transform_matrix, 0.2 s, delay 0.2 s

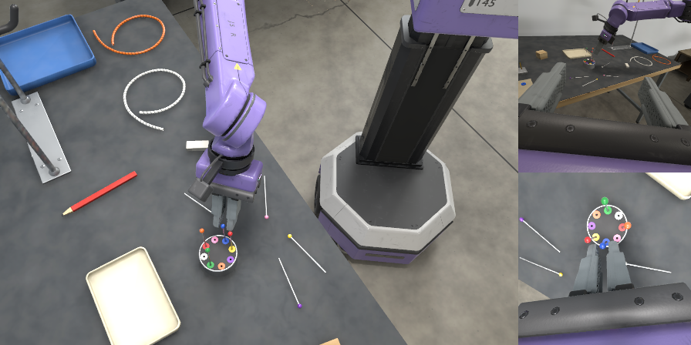R 539 -495 105, 35 -7 -93, -18 -98 0, 13. L 520 25 274, 0 -100 -7, -100 0 -1, 94. Camera 845 -414 785, -51 -4 -86, -10 100 1
right matrix: 0.919 -0.184 0.349 0.539 -0.171 -0.983 -0.069 -0.495 0.356 0.003 -0.935 0.105; gripper: 0.013
left matrix: -0.012 -1.000 -0.002 0.520 -0.070 0.002 -0.998 0.025 0.997 -0.012 -0.070 0.274; gripper: 0.094

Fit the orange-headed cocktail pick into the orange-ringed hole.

right matrix: 0.902 -0.257 0.346 0.528 -0.245 -0.966 -0.080 -0.495 0.354 -0.013 -0.935 0.133
left matrix: -0.013 -1.000 -0.002 0.520 -0.070 0.002 -0.998 0.026 0.997 -0.013 -0.070 0.274
